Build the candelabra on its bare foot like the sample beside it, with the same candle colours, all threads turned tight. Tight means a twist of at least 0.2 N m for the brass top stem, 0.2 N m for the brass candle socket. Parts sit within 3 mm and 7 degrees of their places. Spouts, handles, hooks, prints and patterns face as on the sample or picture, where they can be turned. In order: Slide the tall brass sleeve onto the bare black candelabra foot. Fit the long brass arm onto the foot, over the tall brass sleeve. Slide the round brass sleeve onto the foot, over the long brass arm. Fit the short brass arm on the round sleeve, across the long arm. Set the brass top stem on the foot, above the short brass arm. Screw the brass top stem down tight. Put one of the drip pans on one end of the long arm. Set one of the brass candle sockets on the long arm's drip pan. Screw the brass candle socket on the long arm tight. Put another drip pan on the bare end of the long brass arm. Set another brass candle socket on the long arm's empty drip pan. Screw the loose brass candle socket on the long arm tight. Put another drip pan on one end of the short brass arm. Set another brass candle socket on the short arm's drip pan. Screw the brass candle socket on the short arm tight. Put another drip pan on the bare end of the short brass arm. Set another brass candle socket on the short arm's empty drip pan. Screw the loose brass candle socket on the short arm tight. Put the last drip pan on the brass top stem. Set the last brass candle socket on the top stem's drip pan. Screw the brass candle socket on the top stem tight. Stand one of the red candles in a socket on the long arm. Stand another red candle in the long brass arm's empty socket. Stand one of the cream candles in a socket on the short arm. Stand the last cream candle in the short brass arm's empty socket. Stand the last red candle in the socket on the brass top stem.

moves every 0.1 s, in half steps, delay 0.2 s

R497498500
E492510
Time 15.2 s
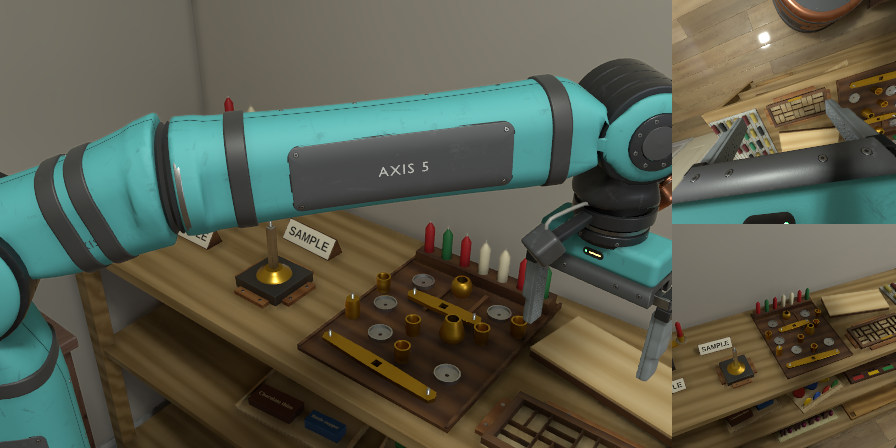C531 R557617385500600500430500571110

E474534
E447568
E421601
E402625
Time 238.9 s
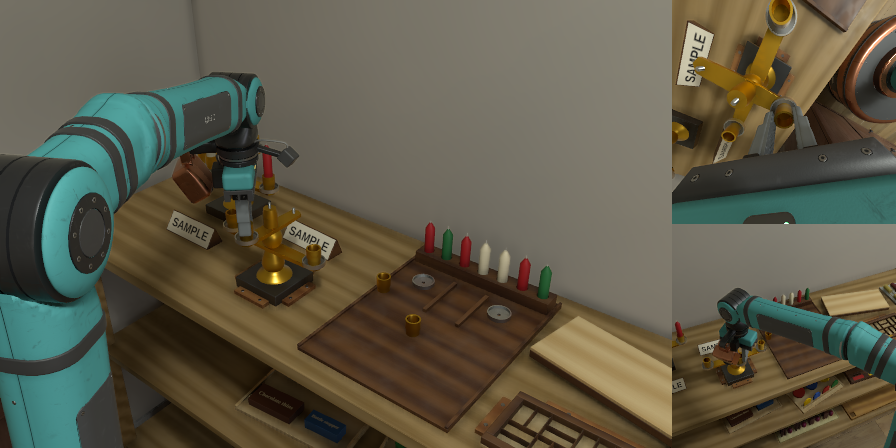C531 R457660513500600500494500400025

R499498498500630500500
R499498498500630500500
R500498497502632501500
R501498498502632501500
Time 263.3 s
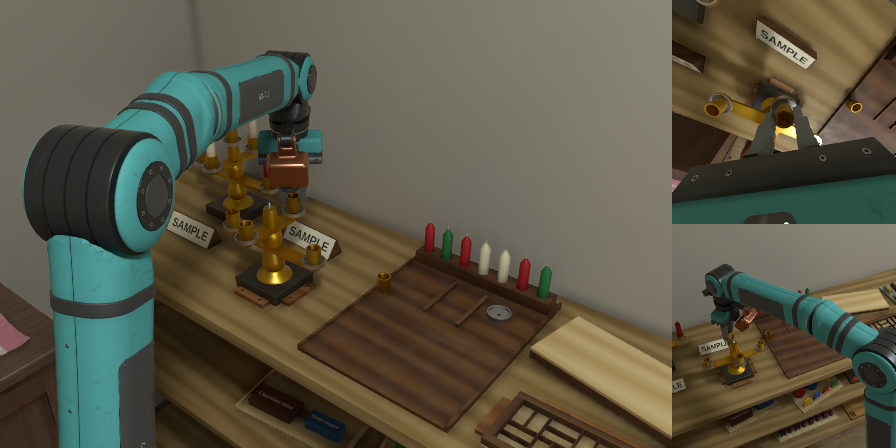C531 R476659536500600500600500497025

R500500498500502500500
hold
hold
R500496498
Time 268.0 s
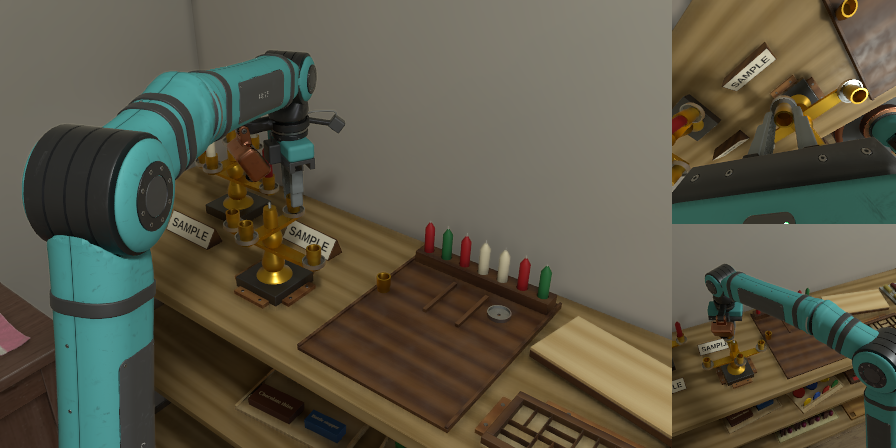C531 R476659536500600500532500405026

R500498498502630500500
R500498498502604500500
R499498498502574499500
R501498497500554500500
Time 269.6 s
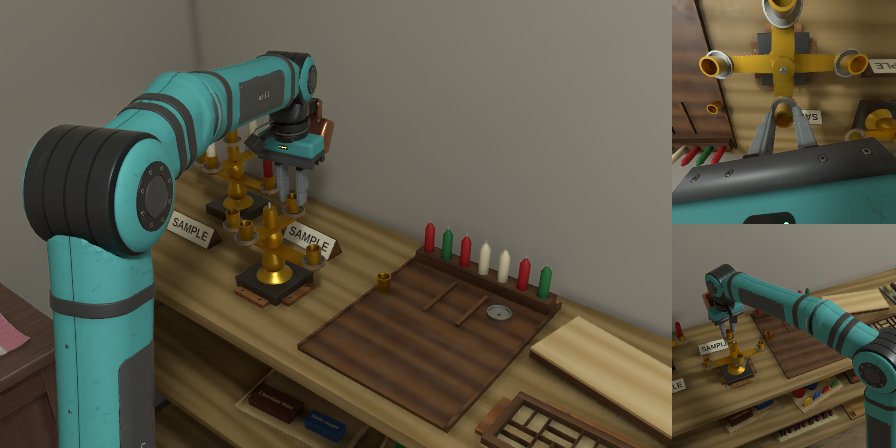C531 R476659536500600500417500555025

R500498497500636500500
R499498497500636500500
R501498498500636500500
R500498498500636500500
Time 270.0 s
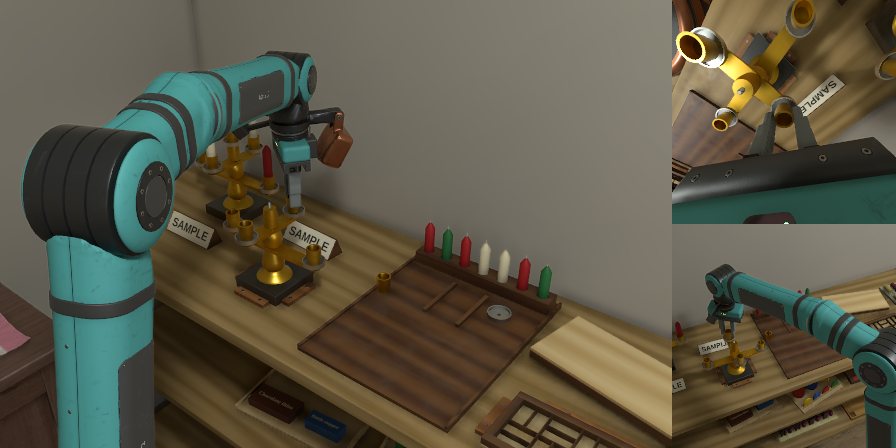C531 R476659536500600500496500600025

R500498498500636500500
R499498498500636500500
R501498497500636500500
R500498497500636500500
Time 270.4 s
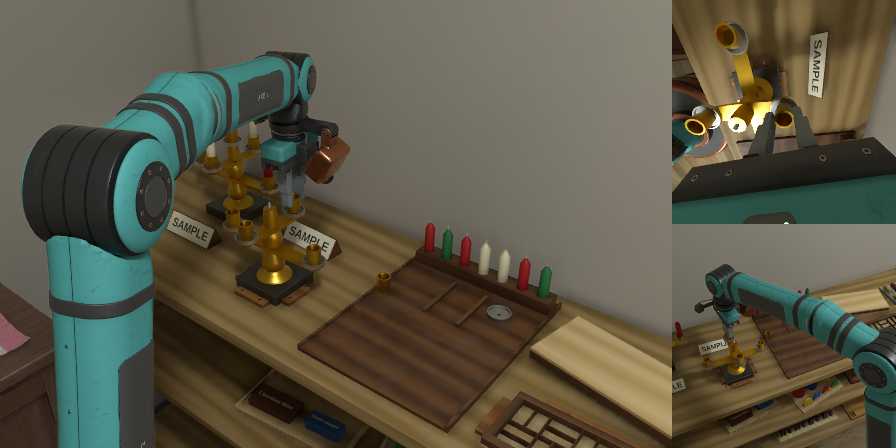C531 R476659536500600500571500570025

R499498497500630500500
R501498498500594500500
hold
R500498498500516500500
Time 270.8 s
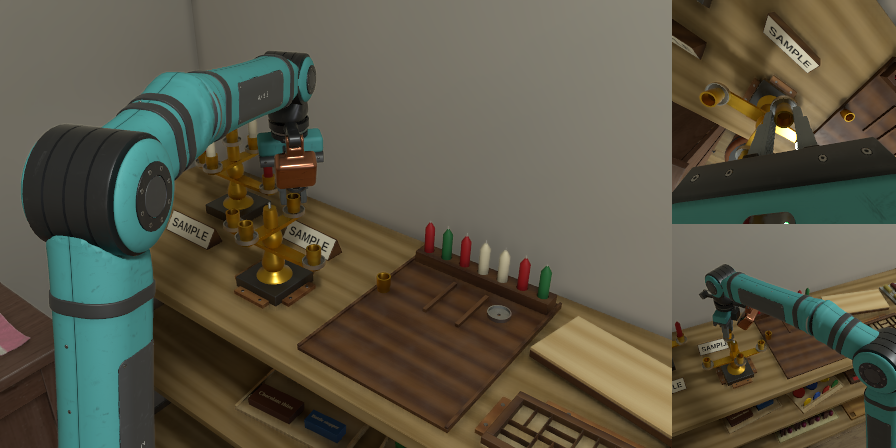C531 R476659536500600500600500507025

hold
hold
R500498498500452500510
R500498498500406500500
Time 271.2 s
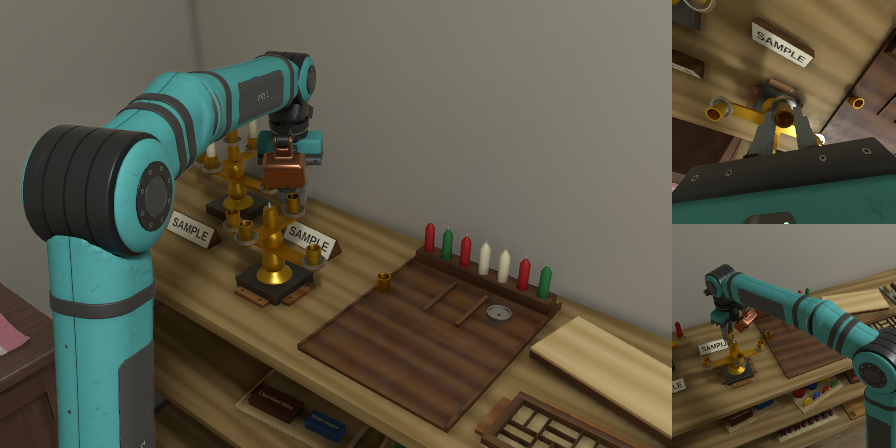C531 R476659536500600500600500494025

R500498498500372500500
R501496496500366500500
R500496496500364500500
R499496497500364500500
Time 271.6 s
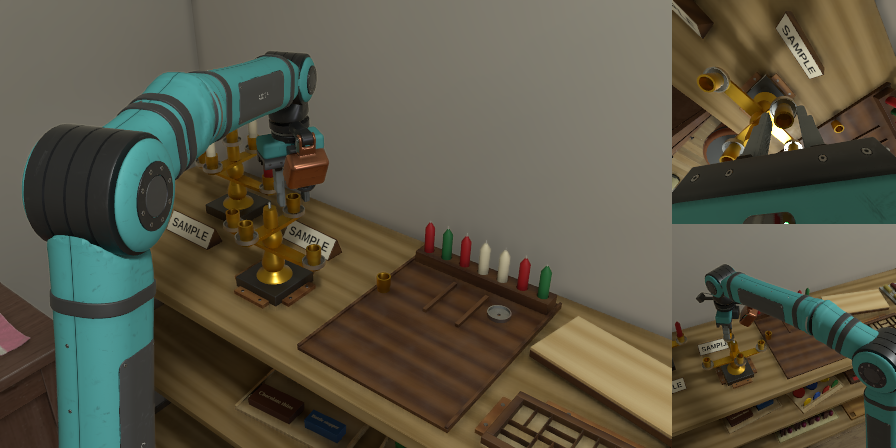C531 R476659536500600500588500547035

R500496497500364500500
R501498497500364500500
R501498497500364500500
R500498498502364500500
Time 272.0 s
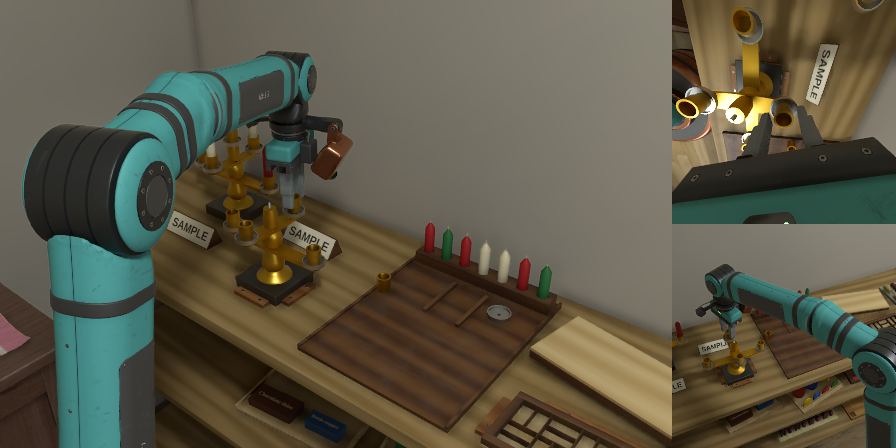C531 R476659536500600500525500597035

R498496498502364500500
R499496498502364501500
R499496497500364500500
R500498497500364500500
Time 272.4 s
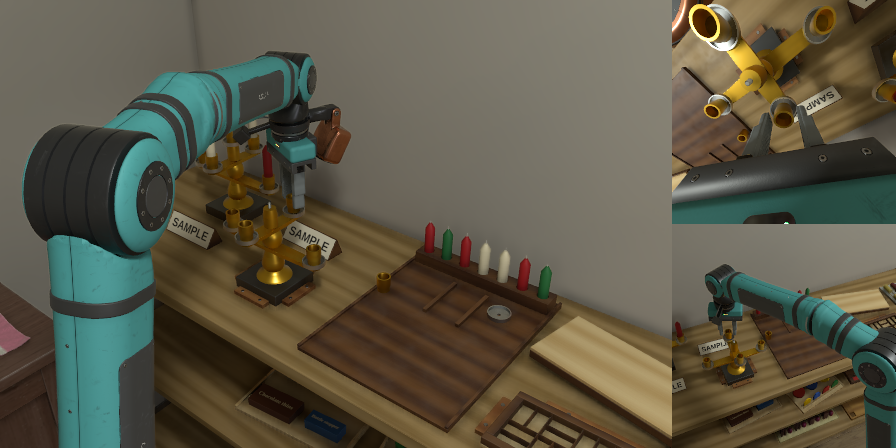C531 R476659536500600500445500583035

R500498497500364500500
R501498497500364500500
R501496498500364500500
R500496498500364500500
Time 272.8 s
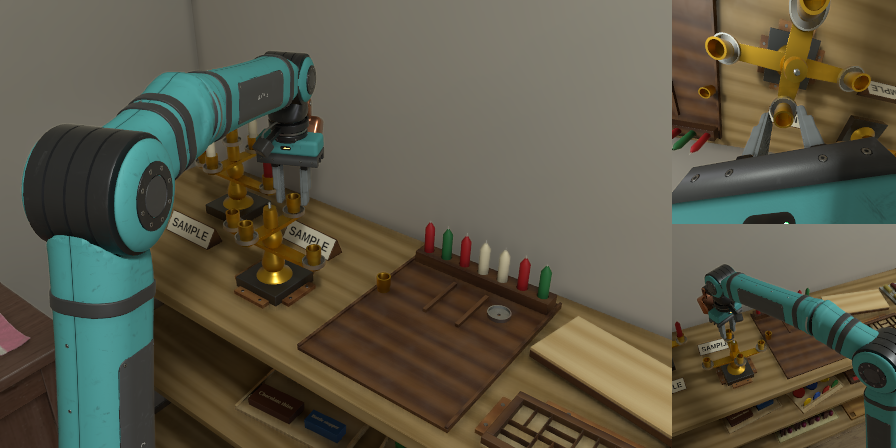C531 R476659536500600500401500515035

R501496496500364500500
R500498496500364500500
R499498497500364500500
R500496497499364501500
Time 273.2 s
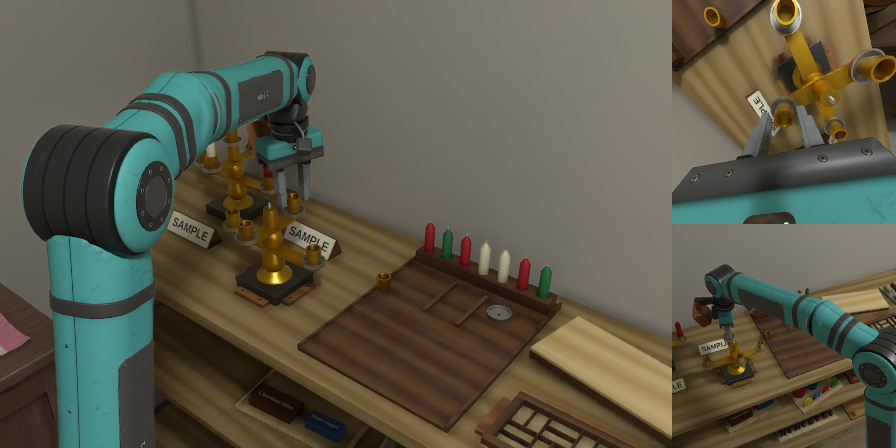C531 R476659536501600500423500437035

R501496497498364501500
R501496497500364500500
R500498498500364500500
R500498498500364500500
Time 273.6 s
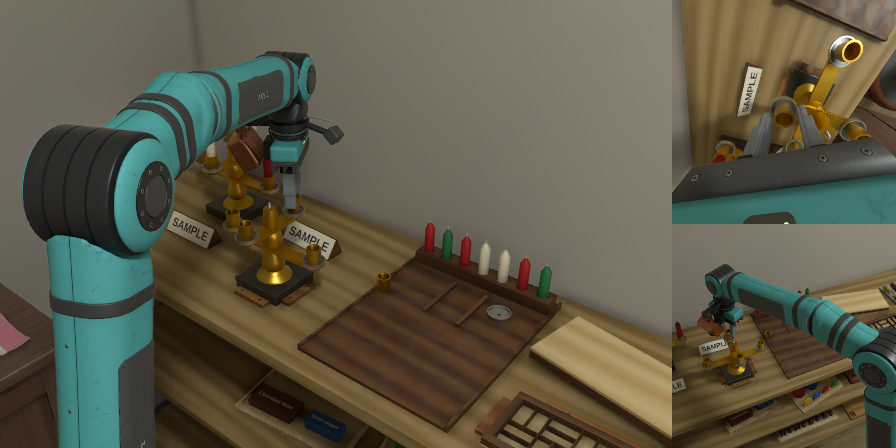C531 R476659536500600500495500400035

R501498498500364500500
R501496498500372500500
R500496497500410500500
hold
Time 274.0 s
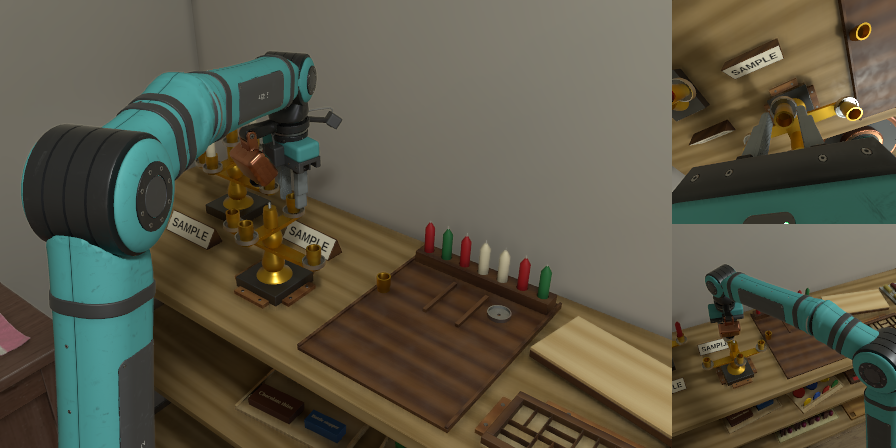C531 R476659536500600500571500429035

hold
hold
hold
R499498498500546500465
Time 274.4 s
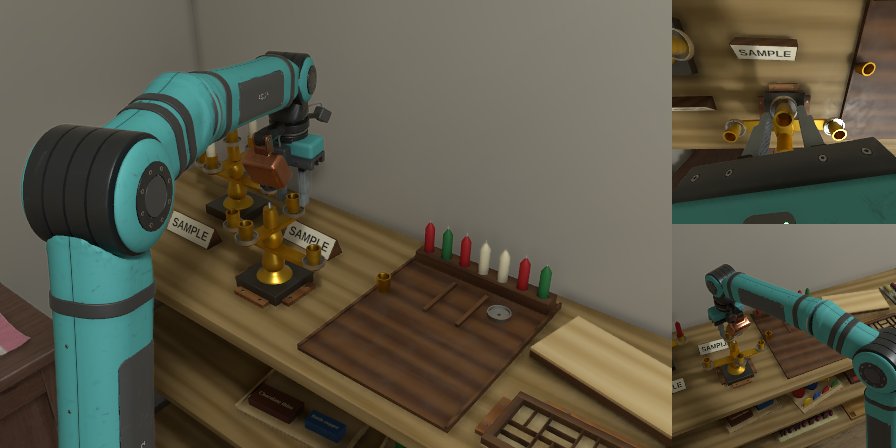C531 R476659536500600500588500453035

R499498498500592500500
R501498497500628500500
R500498497500636500500
R500498497500636500500
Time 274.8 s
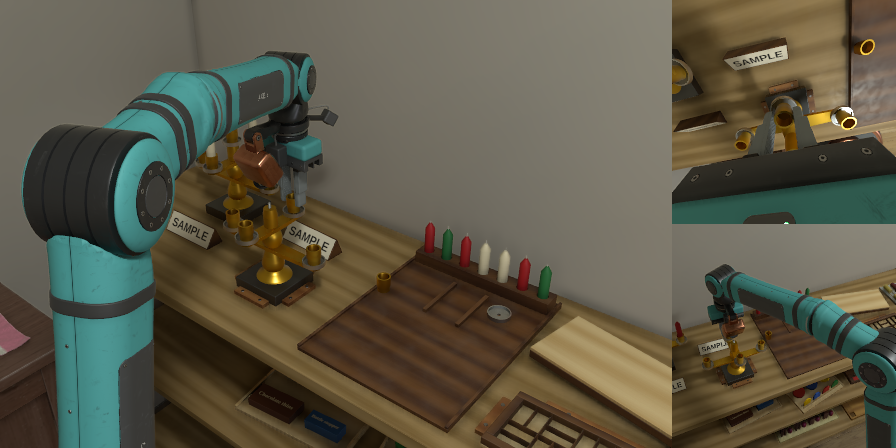C531 R476659536500600500568500427026

R499498497500636500500
R500498498500636500500
R500498498500636500500
R500498498500636500500
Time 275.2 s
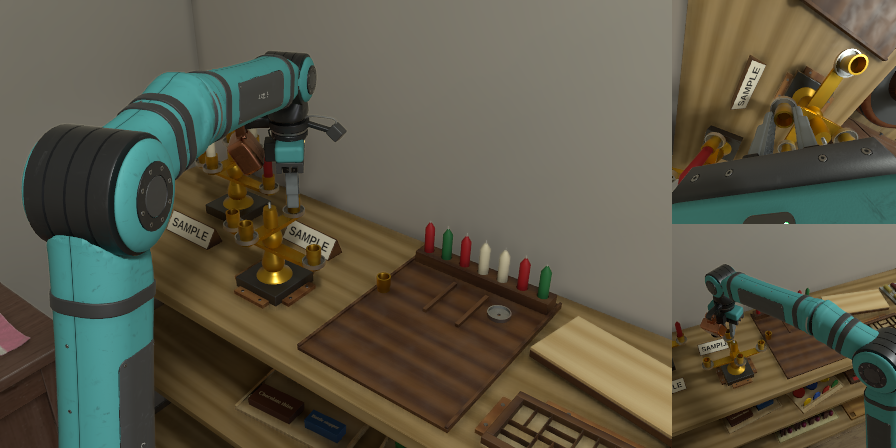C531 R476659536500600500491500400026

R499498498500636500500
R500498497500636500500
R500498497500636500500
R499498497500636500500
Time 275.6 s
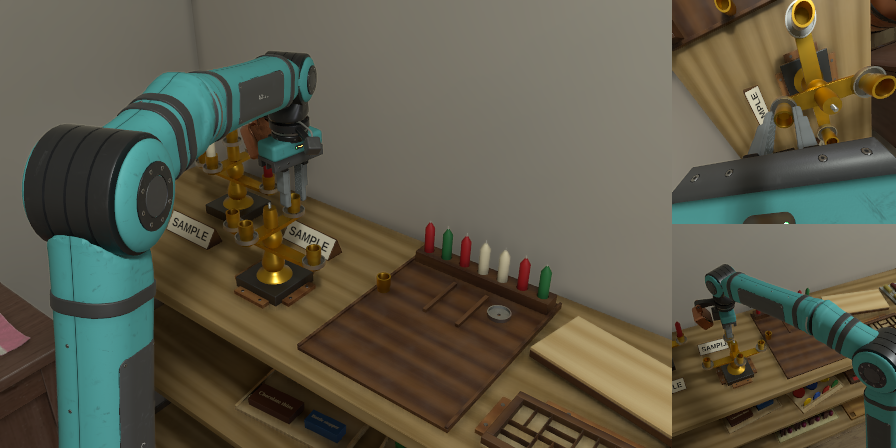C531 R476659536500600500420500440026

R501498498500636500500
R500498498500636500500
R500498498500636500500
R499498498500636500500
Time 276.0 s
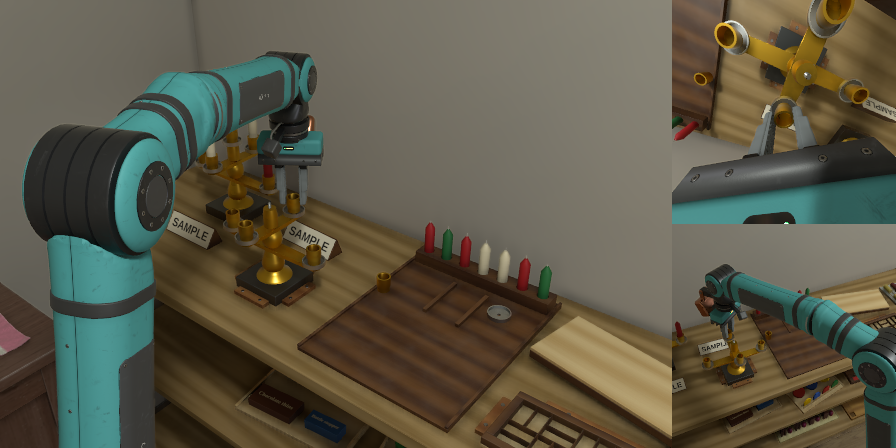C531 R476659536500600500402500519026

R501498497500636500500
R500498497500636500500
R500498497500636500500
R501498498500636500500
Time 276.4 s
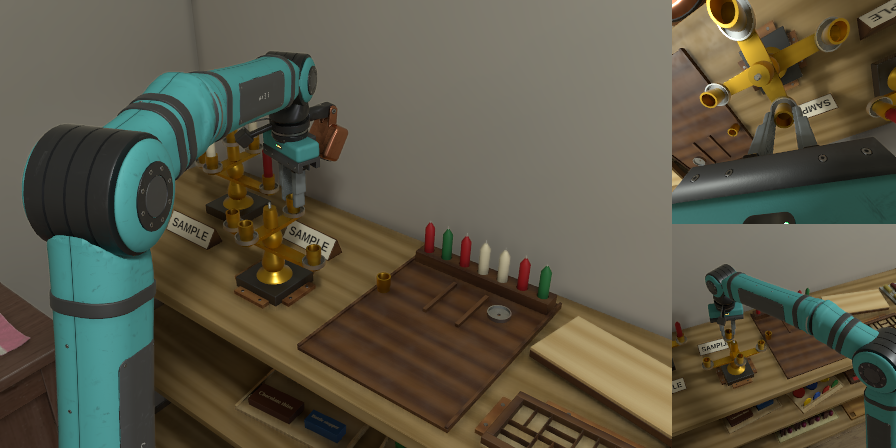C531 R476659536500600500448500585026

R500498498500636500500
R500498498500636500500
R500498498500636500500
R501498497500636500500
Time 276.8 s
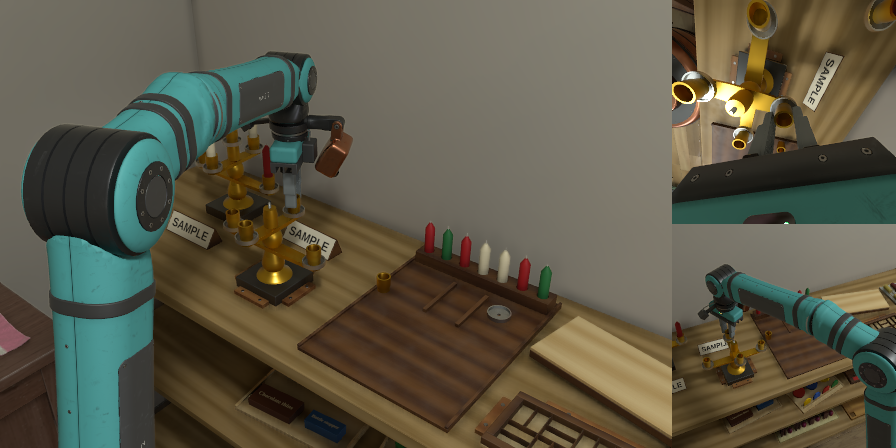C531 R476659536500600500528500596026

R501498497500636500500
R500498497500636500500
R499498497500630500500
R501498498500590500500
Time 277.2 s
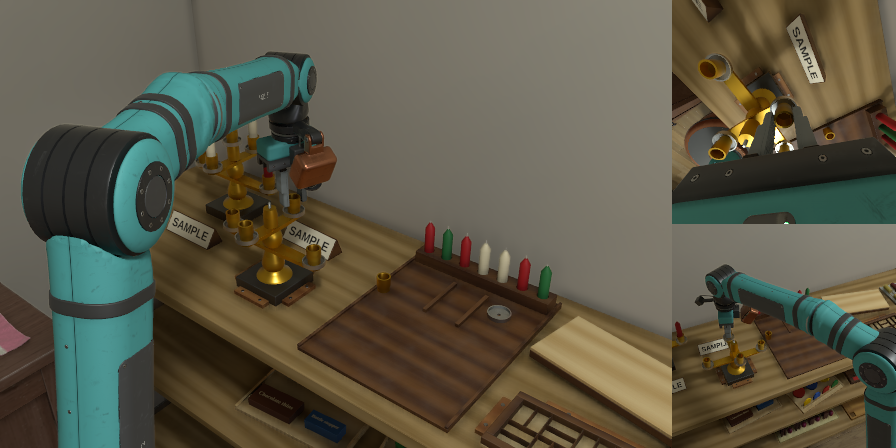C531 R476659536500600500590500544026

R500498498500546500500
hold
hold
hold
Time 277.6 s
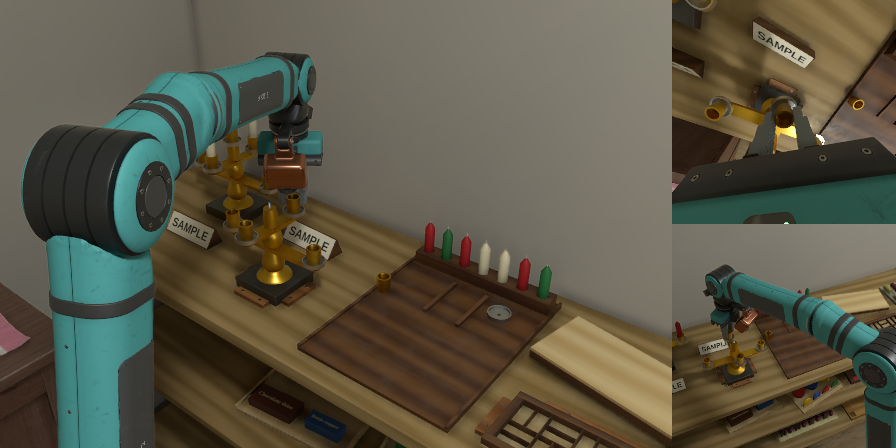C531 R476659536500600500600500494026

R500498498500454500510
R500498498500406500500
R500496496500372500500
R501496496500366500500
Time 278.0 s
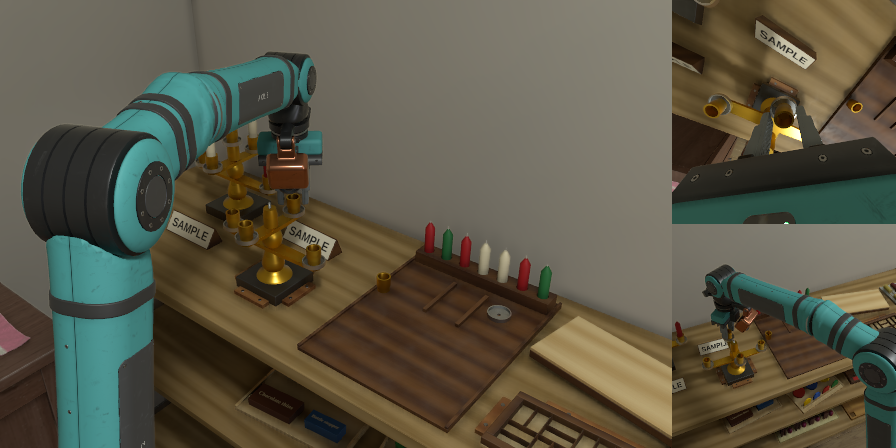C531 R476660536500600500598500517036

R500496496500364500500
R499498497500364500500
R499496499500364500500
R499496498502364499500
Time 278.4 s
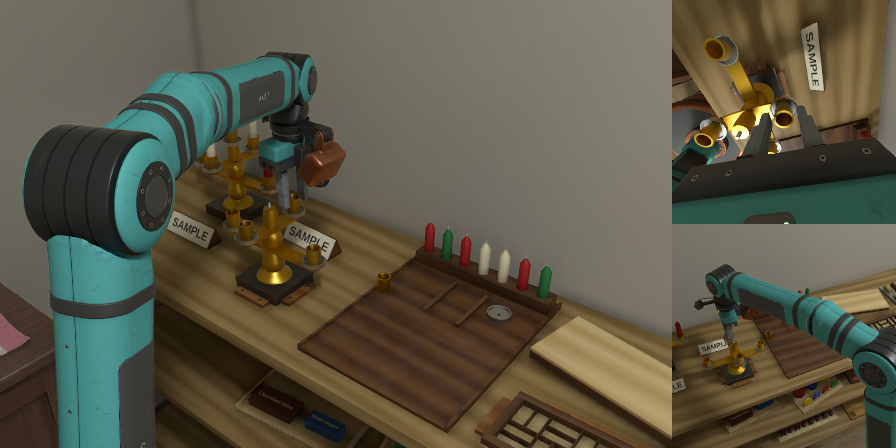C531 R476659536500600500562500578036

R499496498502364499500
R499498496502364500500
R500498496500364500500
R501498498500364500500
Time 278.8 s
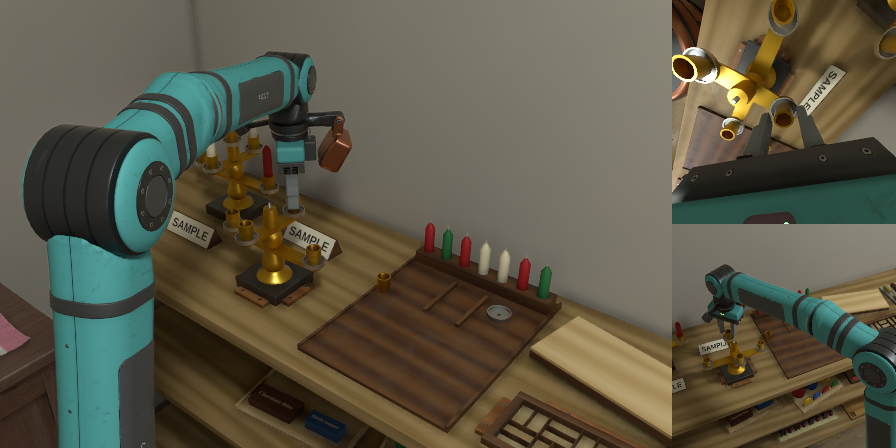C531 R476659536500600500483500599036

R501496498500364500500
R501496498500364500500
R500496497500364500500
R501498497500364500500
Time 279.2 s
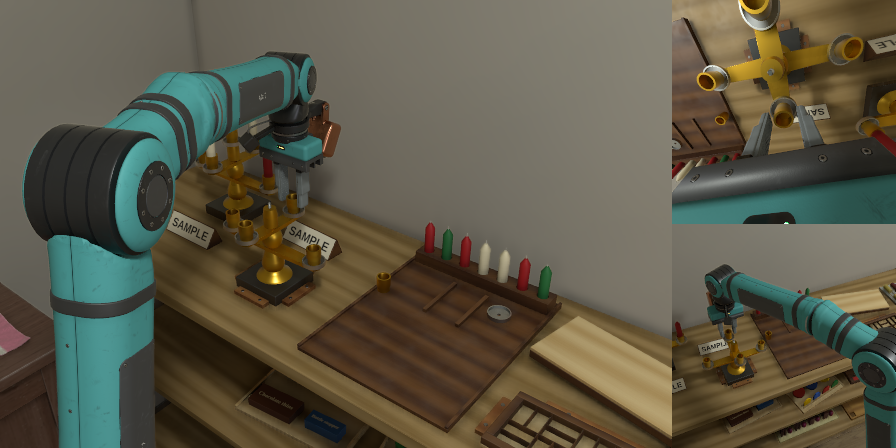C531 R476659536500600500411500545036

R499498496500364500500
R500498496500364500500
R500496498502364502500
R501496498501364503500
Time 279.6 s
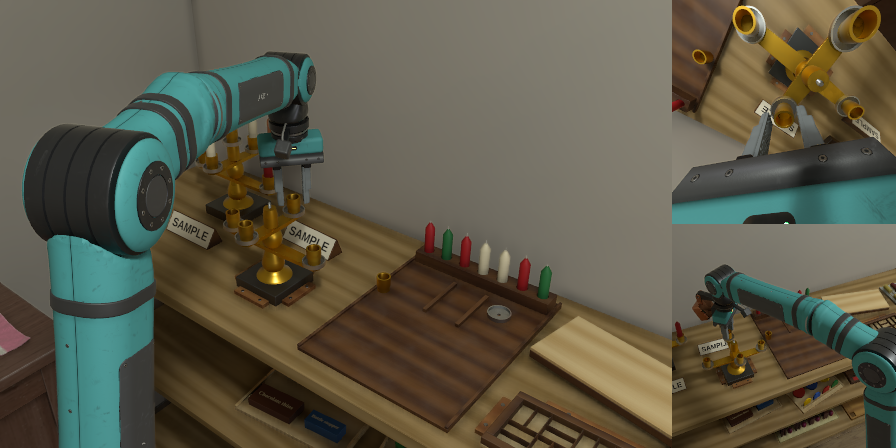C531 R476660536501600500407500464036

R501496498500364500500
R500498497500364500500
R499498498500364500500
R499498498500364500500
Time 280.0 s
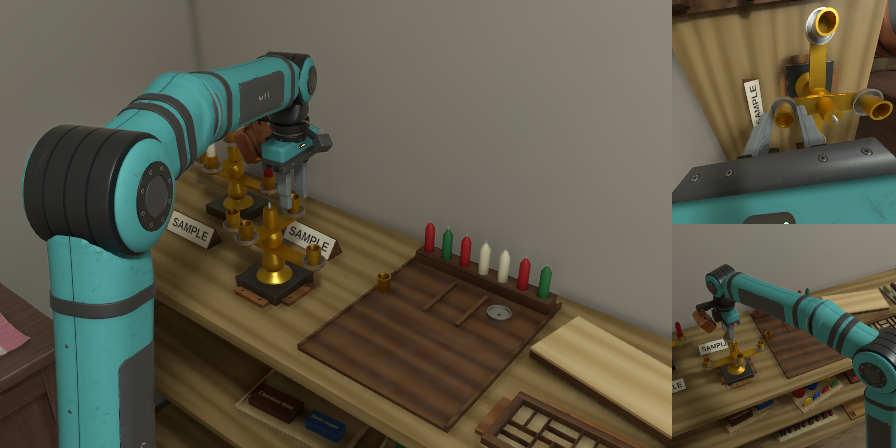C531 R476659536500600500455500411036

R500496498500364500500
R500496496500364500500
R501496496500364500500
R499498497500372500500
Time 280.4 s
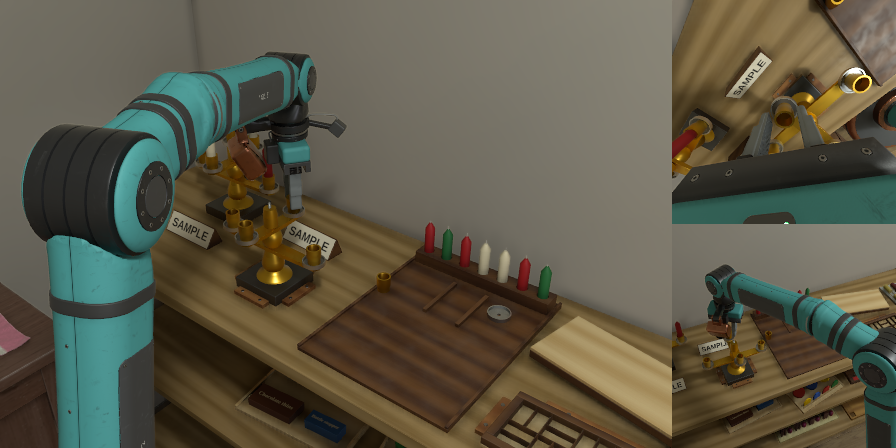C531 R476659536500600500536500407036

R500498497500412500500
R500498497500456500500
R501496497
hold
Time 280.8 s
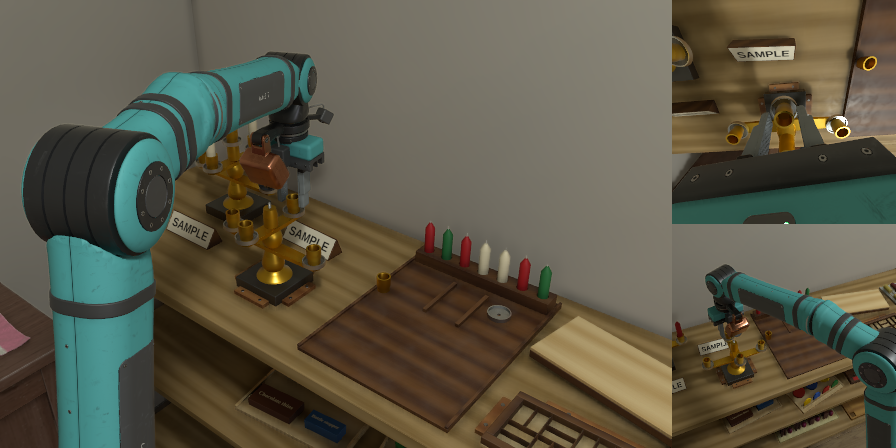C531 R476660536500600500587500450036

hold
R499498498500546500465
R499498498500592500500
R501498497500628500500
